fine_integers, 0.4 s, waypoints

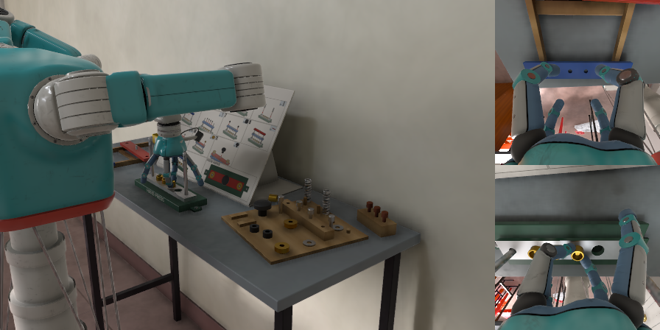R 353 -8 41, 0 1 -100, -72 -69 0, 14, tips 0 -13 123, 76 0 122, 0 14 123, -76 0 122. L 312 389 86, 0 0 -100, 66 -75 0, 70, tips 0 42 123, 42 0 123, 0 -42 123, -41 0 123. Base. Camera -266 -1102 506, 59 74 -32, 78 -62 -1
35287,-775,4150,-28875,12257,51,1367,0,-1326,12282,7615,0,12173,0,1381,12290,-7558,0,12151,31191,38892,8641,-29375,-11135,61,7009,0,4192,12306,4165,0,12287,0,-4157,12277,-4148,0,12316,0,0,0

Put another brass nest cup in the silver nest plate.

35282,-819,3928,-28876,12254,63,56,0,-1427,12282,7596,0,12183,0,1277,12288,-7616,0,12167,31192,38888,8646,-29376,-11136,58,7070,0,4248,12307,4162,0,12292,0,-4105,12274,-4183,0,12320,5,0,0
